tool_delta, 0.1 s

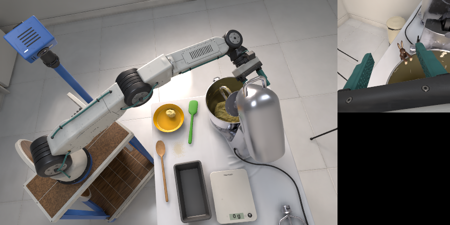R 261 846 486, 51 43 -74, -77 -16 -62, 70. Camera 1120, -12 90 42, 99 14 0

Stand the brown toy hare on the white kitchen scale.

R500500500500500500472
